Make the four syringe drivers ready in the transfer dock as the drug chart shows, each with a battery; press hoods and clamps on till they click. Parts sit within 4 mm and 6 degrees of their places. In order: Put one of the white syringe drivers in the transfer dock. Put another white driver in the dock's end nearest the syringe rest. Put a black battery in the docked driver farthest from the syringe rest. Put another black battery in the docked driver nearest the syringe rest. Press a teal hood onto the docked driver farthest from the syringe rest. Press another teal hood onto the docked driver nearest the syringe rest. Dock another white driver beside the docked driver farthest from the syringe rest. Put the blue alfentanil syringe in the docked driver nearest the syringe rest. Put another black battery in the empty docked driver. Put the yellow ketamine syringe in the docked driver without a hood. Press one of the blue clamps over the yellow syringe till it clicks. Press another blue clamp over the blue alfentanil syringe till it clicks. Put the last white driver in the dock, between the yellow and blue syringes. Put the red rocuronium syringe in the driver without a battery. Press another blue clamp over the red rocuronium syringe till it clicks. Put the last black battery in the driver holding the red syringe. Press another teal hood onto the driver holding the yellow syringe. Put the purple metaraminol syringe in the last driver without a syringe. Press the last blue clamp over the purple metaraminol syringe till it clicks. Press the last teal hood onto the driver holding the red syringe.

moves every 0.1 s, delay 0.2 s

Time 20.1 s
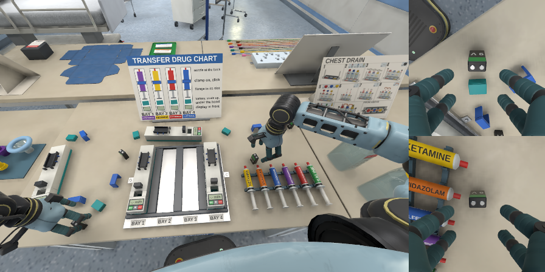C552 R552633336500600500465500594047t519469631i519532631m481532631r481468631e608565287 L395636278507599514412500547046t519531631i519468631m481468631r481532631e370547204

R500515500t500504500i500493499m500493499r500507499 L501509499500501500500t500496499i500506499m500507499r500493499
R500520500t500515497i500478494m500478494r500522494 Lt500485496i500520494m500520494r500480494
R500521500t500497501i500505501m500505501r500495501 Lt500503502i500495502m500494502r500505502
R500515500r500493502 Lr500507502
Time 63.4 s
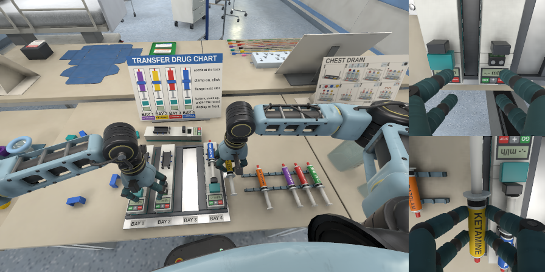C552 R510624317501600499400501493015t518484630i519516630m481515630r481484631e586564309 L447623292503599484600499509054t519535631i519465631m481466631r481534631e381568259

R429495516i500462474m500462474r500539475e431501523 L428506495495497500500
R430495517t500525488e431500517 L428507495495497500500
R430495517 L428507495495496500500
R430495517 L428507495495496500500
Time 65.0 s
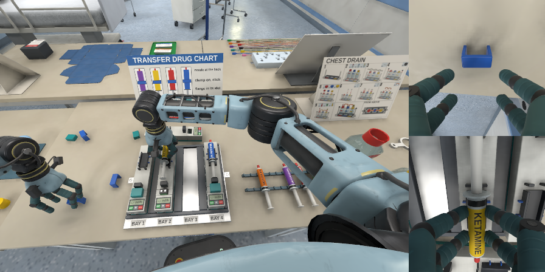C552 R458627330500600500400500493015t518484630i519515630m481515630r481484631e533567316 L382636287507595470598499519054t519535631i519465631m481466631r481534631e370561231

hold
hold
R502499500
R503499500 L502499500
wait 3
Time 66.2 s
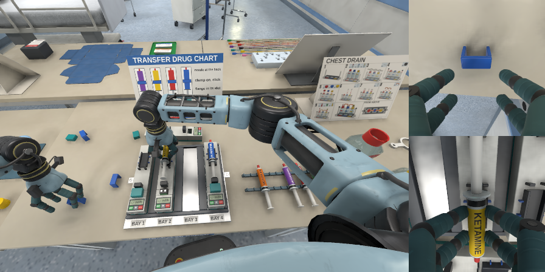C552 R458627331500600500400500493015t518484630i519515630m481515630r481484631e533567316 L382636288507595470598499519054t519535631i519465631m481466631r481534631e370562231

R501512499 L501514499
R501512499 L502508499500500500500
R501510499
R501507499 L501500499
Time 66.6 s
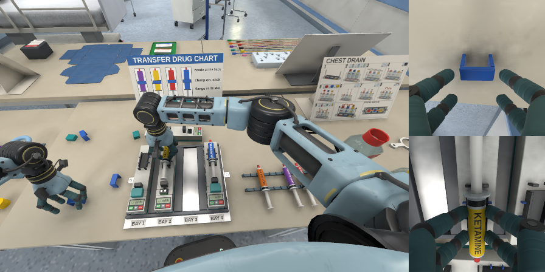C552 R458630331501600499400501493015t518484630i519515630m481515630r481484631e533568315 L382642288506595470598500520054t519535631i519465631m481466631r481534631e370564233

R501504499
Rt500518493i499470483m499471483r499531483
Rt500521490i499466479m499467479r499535479
Rt500523489i500463476m500464476r499538476
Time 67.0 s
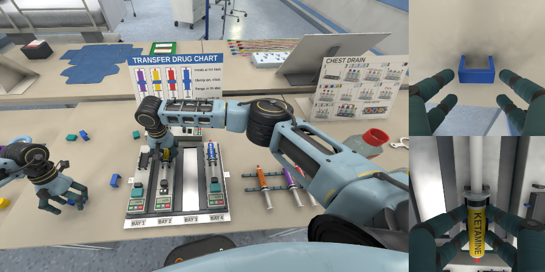C552 R458632331501600499400501493015t518484630i519515630m481515630r481484631e532569315 L382643288506595470598500520054t519535631i519465631m481466631r481534631e370564233

Rt500525488i500462474m500463475r500539474
hold
Rt500519491i500470482m500470482r500531482 Lt500494500i500506500m500506500r500494500
Rt500506498i500489496m500489496r500511496 Lt500488500i500512500m500511500r500488500
Rt500499500i500501500m500501500r500499500 Li500512500
Rt500497500i500503500m500503500r500497500 Lt500493498i500511498m500511498r500489498
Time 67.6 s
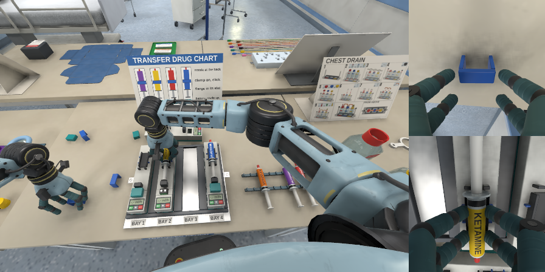C552 R458632331501600499400501493015t518484630i519516630m481516630r481484631e532569315 L382643288506595470598500520045t519530631i519469631m481470631r481531631e370564233

R502500499t500495500i500505500m500504500r500495500 Lt500484494i500526491m500524491r500476491
R502491499t500482500i500517500m500517500r500480500 Lt500474489i500540481m500535482r500465482
R504481500t500482500i500519500m500520500r500477500e504490503 Lm500531484
R512468505t500488500i500513500m500514500r500482500e512482507 Lt500474490i500540481m500518491r500482490
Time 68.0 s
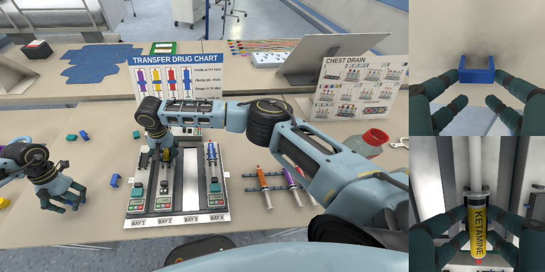C552 R458631331501600499400501493036t518473631i519525631m481525631r481475631e532569315 L382643288506595470598500520036t519525630i519473631m481495624r481505624e370564233

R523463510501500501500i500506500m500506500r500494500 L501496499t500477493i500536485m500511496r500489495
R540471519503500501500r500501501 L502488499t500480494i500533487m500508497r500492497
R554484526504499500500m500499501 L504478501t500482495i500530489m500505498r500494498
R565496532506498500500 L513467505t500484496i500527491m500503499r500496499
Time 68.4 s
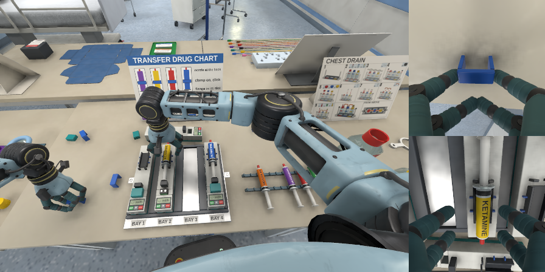C552 R463623333500600500400500493053t518465630i519535631m481535631r481464631e539564317 L382642288506595470598500520036t519525630i519473631m481495625r481506625e370564233

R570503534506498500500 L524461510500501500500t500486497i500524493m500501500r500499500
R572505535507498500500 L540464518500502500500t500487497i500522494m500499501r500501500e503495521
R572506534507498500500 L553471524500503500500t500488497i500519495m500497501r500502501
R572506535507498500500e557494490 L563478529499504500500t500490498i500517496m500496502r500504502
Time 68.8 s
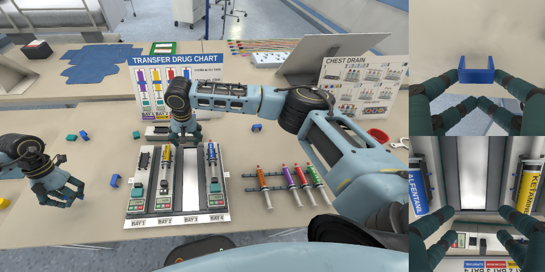C552 R483622344499600507400500491053t518465630i519535631m481534631r481465631e557563319 L387632290506595470598500519037t519525631i519473631m481494626r481507626e370562233

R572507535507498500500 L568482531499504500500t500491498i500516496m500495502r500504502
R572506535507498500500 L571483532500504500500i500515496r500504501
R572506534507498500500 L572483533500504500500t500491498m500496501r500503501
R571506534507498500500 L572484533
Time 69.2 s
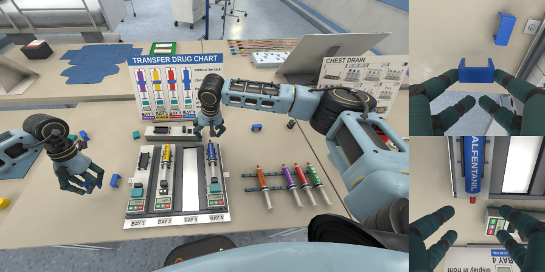C552 R507624356498599515401500488053t518465630i519535631m481534631r481465631e574562315 L409625301504595469599500515037t519526631i519472631m481489628r481512628e374563247

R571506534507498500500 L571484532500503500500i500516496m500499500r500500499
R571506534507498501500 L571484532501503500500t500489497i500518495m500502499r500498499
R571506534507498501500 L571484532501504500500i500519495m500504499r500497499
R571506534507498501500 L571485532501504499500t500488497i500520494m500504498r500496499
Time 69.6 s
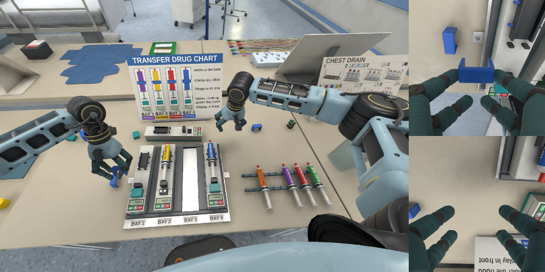C552 R525626366497598521401500486053t518465630i519535631m481534631r481465631e587562308 L427621310503595469599501512037t519526631i519472631m481488628r481512627e383565264

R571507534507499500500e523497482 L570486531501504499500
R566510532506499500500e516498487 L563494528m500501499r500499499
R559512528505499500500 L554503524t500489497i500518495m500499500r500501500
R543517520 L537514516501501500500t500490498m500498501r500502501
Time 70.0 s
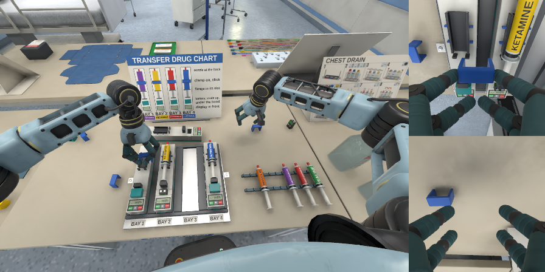C552 R546629377495596527401499484053t518465630i519535631m481534631r481465631e595561302 L448617320502595468600501508037t519526631i519473631m481491626r481509627e398565278

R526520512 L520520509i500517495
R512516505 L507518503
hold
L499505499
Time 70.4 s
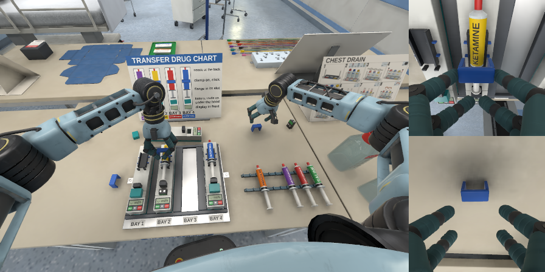C553 R557634382495595529401500484053t518465630i519535631m481534631r481465631e596562301 L458621325501595468600501507037t519526631i519473631m481490627r481510627e407566283

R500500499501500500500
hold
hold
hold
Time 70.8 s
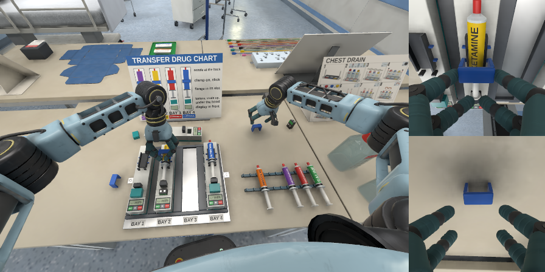C552 R558635383495595530401500484053t518465630i519535631m481534631r481465631e596563301 L458623325501595469600501507037t519526631i519473631m481490627r481511628e408567283

hold
R498499498
R497499498 L497500498
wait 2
R498498499
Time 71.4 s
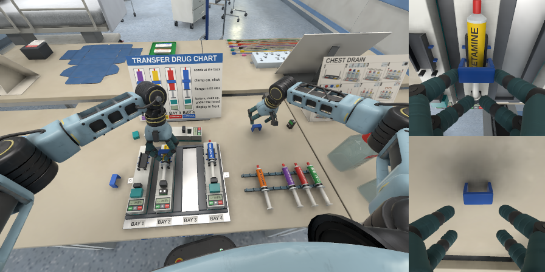C552 R557635383495595530401500484053t518465630i519535631m481534631r481465631e596563301 L458623325502595469600501507037t519526631i519473631m481490627r481511628e407567283

hold
hold
hold
R499507499 L500498498504500500500
R499515499 L500496498507500500500
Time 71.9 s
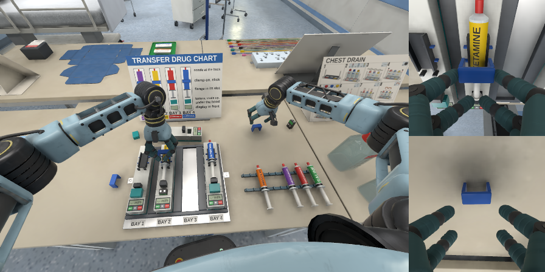C552 R557635383495595530401500484053t518465630i519535631m481534631r481465631e596563301 L457623325502595469600501507037t519526631i519473631m481490627r481511628e407567283

R500521499 L500497497511500500500
R500521499 L500499497512500500500
R500515499 L500502496512500500500
R499509498 L501503496511499500500
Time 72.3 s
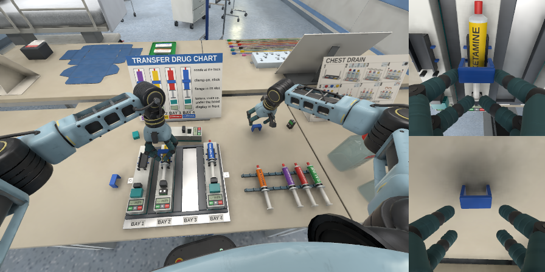C552 R557640383495595530401500484053t518465630i519535631m481534631r481465631e595565302 L457622324501597476600500507037t519526631i519473631m481490627r481511628e404567281

L501503497508499499500
L500501497
hold
hold
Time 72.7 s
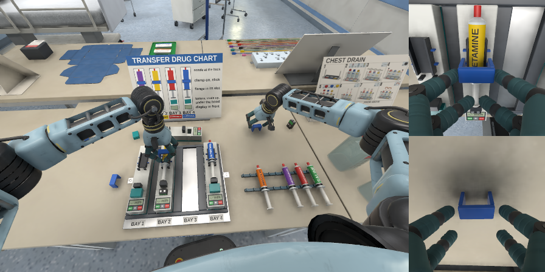C552 R557643383495595530401500484053t518465630i519535631m481534631r481465631e595566302 L458623324501599487600500507037t519526631i519473631m481490627r481511628e400567279

hold
hold
Rt500512501i500488501m500488500r500512500 L499500499500501500500
L499502499
Rt500502500i500496500m500495499r500504499 L499505499
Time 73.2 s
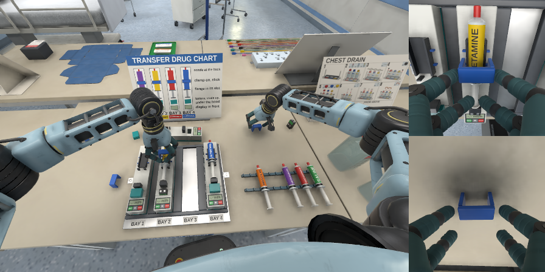C552 R557643383495595530401500484050t518467631i519533631m481533632r481467631e595566302 L458623324502599488600499508037t519526631i519473631m481490627r481511628e400567279

Rt500511496i500481494m500481494r500518494 L499509499
Rt500521491i500466485m500469486r500531486 L499510499
Rt500529488i500459479m500462480r500538480 L499510499
Rt500527489m500474485r500527485 L499509499
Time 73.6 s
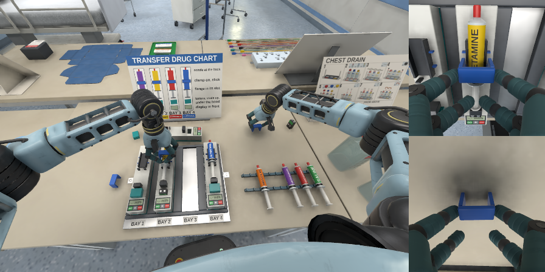C552 R557643383495595530401500484037t518474630i519526631m481514628r481485628e595566302 L458625324502599488600499507037t519526631i519473631m481490627r481511628e400568279

Rt500526491i500460481m500485492r500516492 L499508499
Rt500523492i500464484m500488495r500512495
Rt500521493i500467486m500491496r500509496
Rt500520495i500469488m500493497r500507497
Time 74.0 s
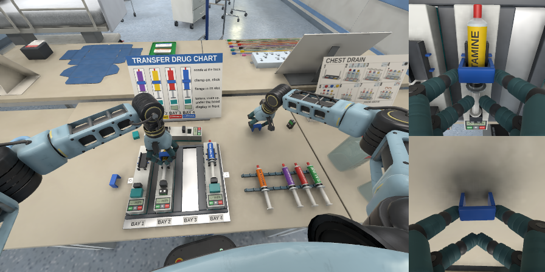C552 R557643383495595530401500484036t518475630i519526631m481505625r481495625e595566302 L458628324502599488600499507037t519526631i519473631m481490627r481511628e401569279

Rt500518496i500472490m500495498r500505498
Rt500517496i500474491m500496499r500504499
Rt500515496i500476492m500498499r500502499
Rt500512497i500480495m500502501r500498501 L499500499
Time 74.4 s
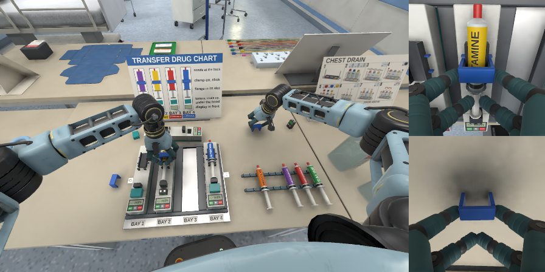C552 R557643383495595530401500484036t518474631i519527631m481506626r481494626e595566302 L458628324502599488600499507037t519526631i519473631m481490627r481511628e401569279

Rt500510498i500483496m500504502r500496502 L500503499
Rt500509498i500484496m500505502r500495502 L500506498
Ri500485496m500505502r500495502 L500507498
Rt500508498m500504501r500496501
Rt500509498 L499504499
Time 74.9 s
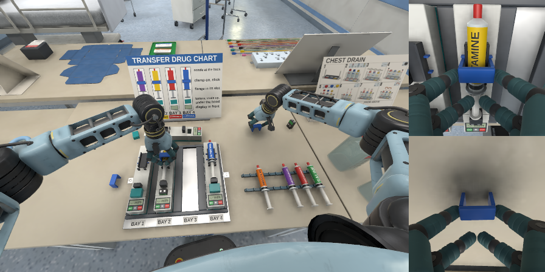C552 R557643383495595530401500484037t518474631i519527631m481510627r481490627e595566302 L458629324502599488600499507037t519526631i519473631m481490627r481511628e401569278

Rt500510498i500484496m500500499r500500499
Rt500511498i500482495m500497499r500503499 L499500499
Rt500512497i500480494m500495498r500505498 L499497499
Rt500513497i500479494 L499496499
Rt500512497i500480494r500502499
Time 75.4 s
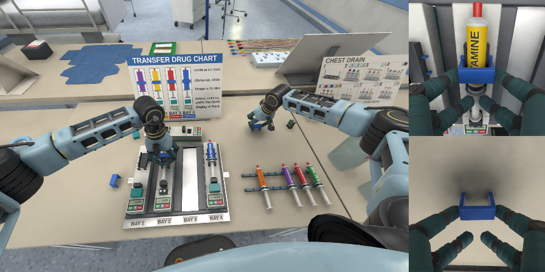C552 R557643383495595530401500484037t518474631i519527631m481511627r481489627e594566302 L458630324502599488600499507037t519526631i519473631m481490627r481511628e401570279

Rt500511497i500482495m500501500r500499500
Rt500510497i500483495m500503501r500497501
Rt500509498i500484496m500504502r500496502
hold
R500497499t500510497i500483495m500501500r500500501 L500498499t500492498i500513497
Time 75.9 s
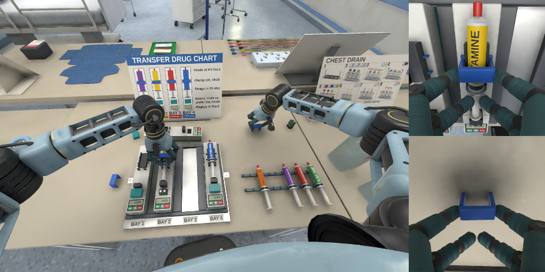C553 R557643383495595530401500484037t518474631i519527631m481510627r481490627e595566302 L458629324502599488600499507037t519526631i519473631m481490627r481511628e401569278

R499489498t500510498m500499500r500501500 Lt500497499i500504499
R497479497 Lt500501500i500499500m500499500r500501500
R490467491 Lt500503500i500497500m500497500r500503500
R480460483 L500496499t500505500i500495500m500494501r500506501
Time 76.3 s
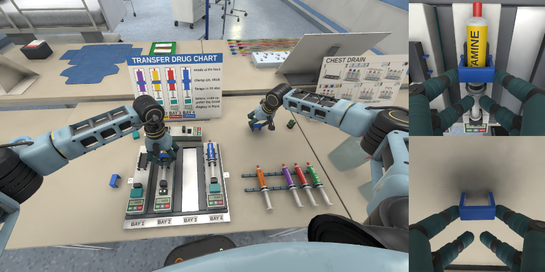C553 R557641382495595530401500484037t518474631i519527631m481511628r481489628e595565301 L458629324502599487600499507039t519527631i519471631m481489627r481511628e401569278

R467462471500501499500i500484496m500501500r500499500 L499491498t500517500i500483500m500476503r500525503
R455468462500502499500t500510498i500485496e504490498 L498484497t500514500m500473504r500527503
R446476454500503499500t500509498m500502500r500498500e500491502 L492476493t500510500i500491500m500476503r500524502
R442479451500503500500 L485470487m500486501
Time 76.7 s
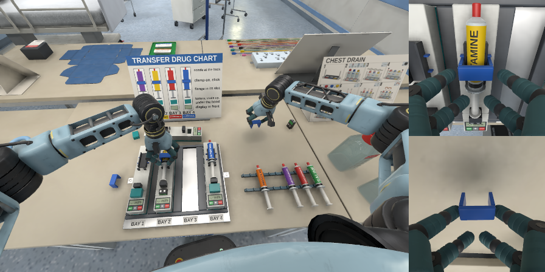C552 R549630376495595531401500484037t518474631i519527631m481511628r481488628e598562300 L458627324502599488600499507064t519540631i519460631m481473630r481528630e400568279

R440482449499503500500 L477471481m500493500r500507500
R439482448499503500500t500511498i500483496m500499500r500502500 L472476477i500501500
R439482448499503500500t500512497i500481495m500497499r500504499 L475488479
R439482448500503500500t500513497m500496499 L480498483
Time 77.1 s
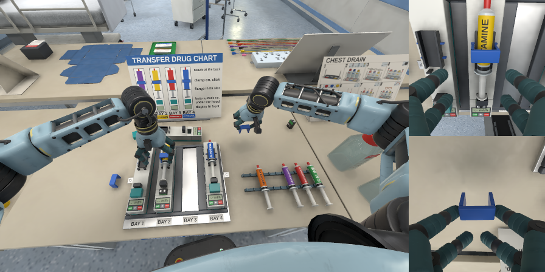C552 R529623360497595531401501488037t518474631i519527631m481512628r481488628e596560302 L451618319502599489600499507069t519542631i519457631m481459631r481541631e394565275

R440482448500503500500t500512497m500497499 L489503490m500499500
R441484449500503500500t500510497i500483495m500501500r500499500
R446492453499503500500t500509498i500485496m500503501r500497501e462503523 L498502497
R453501460t500508498i500486496m500505501r500495501
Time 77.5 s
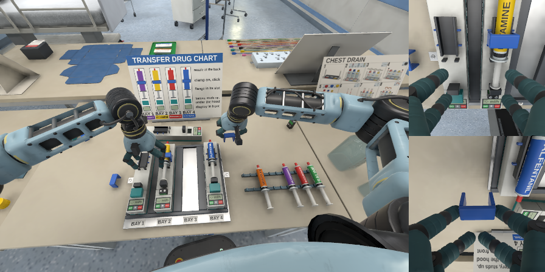C552 R514618346498595531400501491037t518474631i519527631m481509627r481491627e588561308 L448618316502599488600499507069t519542631i519457631m481458631r481542631e390565271

R468512472i500486497
R481519483t500509498m500502501r500498501
R493517492500500501500t500511497i500482495m500497499r500503499
R498511496t500513497i500479494m500493498r500507498
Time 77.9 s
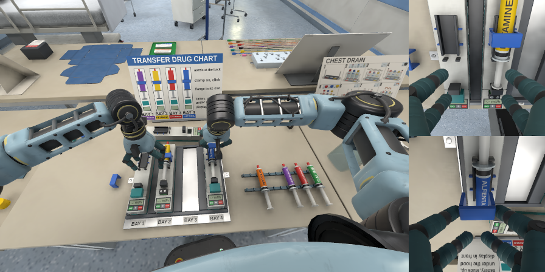C552 R502621336499595531400501493037t518474631i519528631m481513628r481486628e579563313 L448619316502599488600499507069t519542631i519457631m481458631r481542631e390565271

hold
Rm500496499r500504499
Rt500511497i500481495m500501500r500499500
Rt500509498i500484496m500504502r500496502
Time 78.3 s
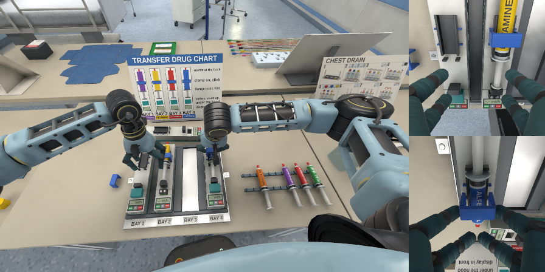C552 R501623335498595531400500493037t518474631i519527631m481508626r481492627e578564313 L448619316502599488600499507069t519542631i519457631m481458631r481542631e390565271

Rt500508498i500486496m500506502r500494502
Rt500507499i500487497m500506502r500494502
R501500499r500495501 L501499500
R501500500t500508498m500502500r500498500
Rt500510497i500484496m500498499r500502499
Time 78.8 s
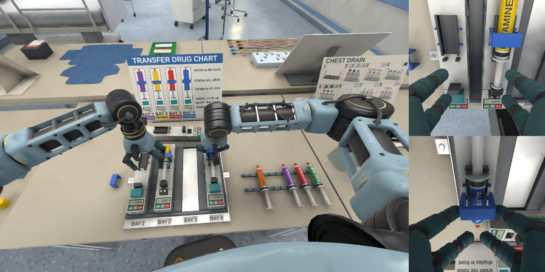C552 R501623335498595531400500493038t518474631i519528631m481513628r481487628e578564313 L448619316502599488600499507069t519542631i519457631m481458631r481542631e390565271

Rt500511497i500482495m500496498r500504498
Rt500511497i500480494m500495498r500506498
Rt500512497i500479494m500495498r500506498
Rr500504499
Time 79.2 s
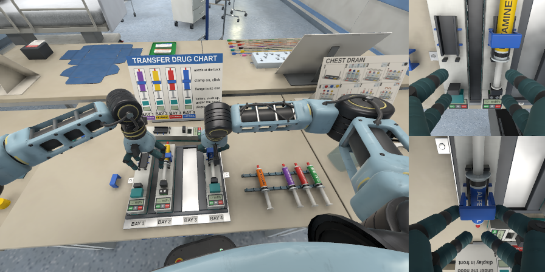C552 R502624336498595531400500493037t518474631i519528631m481512627r481488628e578564313 L448619316502599488600499507069t519542631i519457631m481458631r481542631e390565271

Ri500480494m500498500r500501500
Rt500510498i500482495m500501501r500498501
R500501500500501500500i500483496m500503502r500496502
R500502500t500509498i500484496m500504502
R500505500t500508498i500485496m500504501r500496501
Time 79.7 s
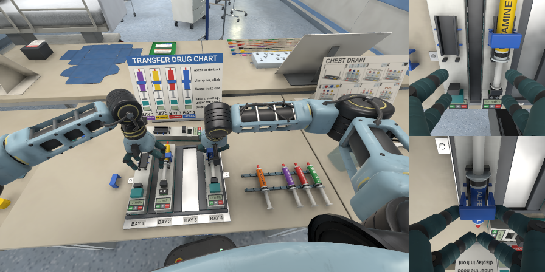C552 R502624336498595531400500493037t518474631i519527631m481509627r481490627e578565313 L448619316502599488600499507069t519542631i519457631m481458631r481542631e390565271

R500507499i500486497m500504501r500497501
R500508499
R500508499t500509498i500485496m500501500
R500508499t500510497i500483495m500497499r500502499
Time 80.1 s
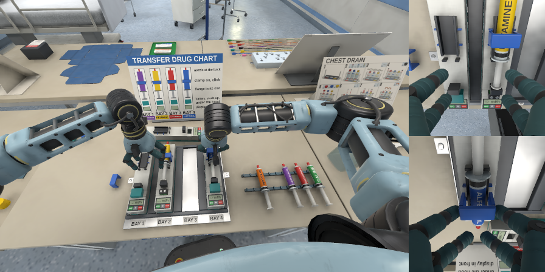C552 R502625336498595531400500494037t518474631i519527631m481513628r481487628e578565313 L448619316502599488600499507069t519542631i519457631m481458631r481542631e390565271

R500506499i500482495r500503499
R500504499t500511498m500496499
Rt500511498i500481495r500503499
hold
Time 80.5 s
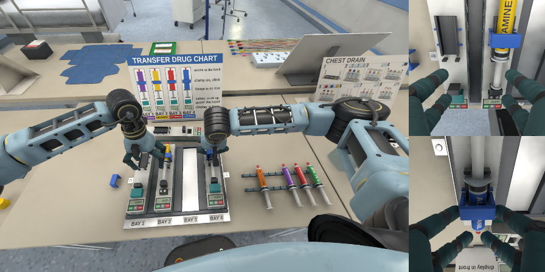C552 R501628336498595531400500494037t518474631i519527631m481511628r481488628e578566312 L448619316502599488600499507069t519542631i519457631m481458631r481542631e390565271

Rt500510497i500483495m500501500r500500499
Rt500509498i500484496m500502501r500498501
Rt500508498i500486496m500504501r500496501
R501501499m500504501r500496501
R501504499i500486497
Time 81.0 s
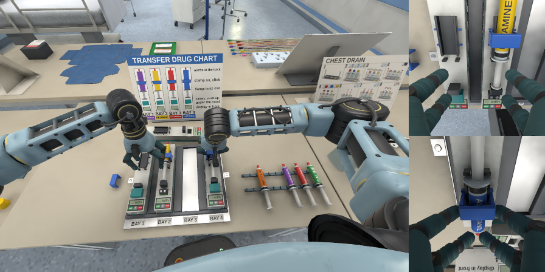C552 R501628336498595531400500494037t518474631i519527631m481511628r481489628e578566312 L448619316502599488600499507069t519542631i519457631m481458631r481542631e390565271

R501506499t500509498i500484496m500499500r500501500
R500506499t500512497i500481494m500495498r500504498
R500505499t500513497i500479494m500494498r500506498
hold
